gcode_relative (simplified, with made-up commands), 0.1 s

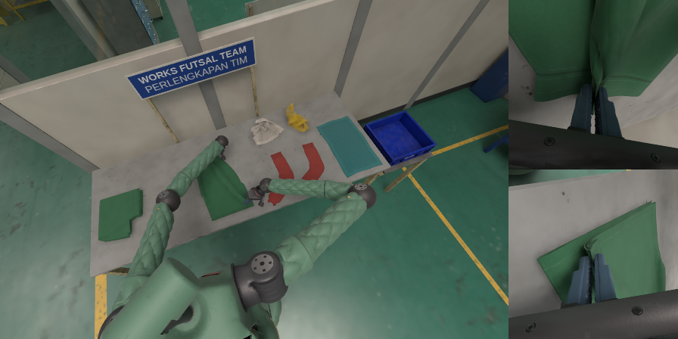R 538 -263 838, 1 70 -71, 1 71 70, 6. L 958 -136 839, 21 52 -83, -12 85 51, 6. Base. Camera 45 -273 2160, 46 -8 -88, -33 -94 -9

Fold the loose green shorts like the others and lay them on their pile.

T1 G91 G1 X0.0 Y0.0 Z0.0 A0.0 B0.0 C0.0 S35.8
T2 G91 G1 X0.0 Y0.0 Z0.0 A0.0 B0.0 C0.0 S36.4
